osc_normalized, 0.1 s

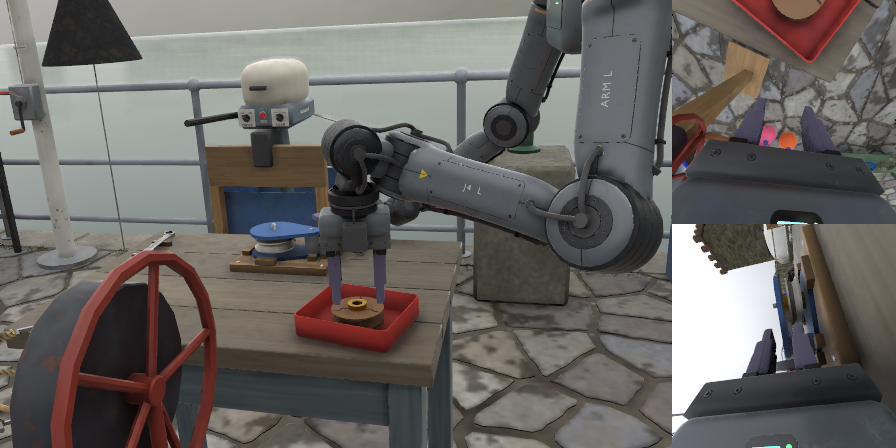R 539 -258 70, 80 61 0, 0 0 -100, 26. L 359 236 132, 0 0 -100, -99 -17 0, 50. Base. Camera 190 1068 507, 22 -93 -30, -98 -21 -6

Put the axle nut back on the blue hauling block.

[-0.022, -0.004, 0.005, -0.027, 0.052, -0.081, 0.45, 0.000, 0.000, 0.000, 0.000, 0.000, 0.000, -0.07, 0.000, 0.000, 0.000]
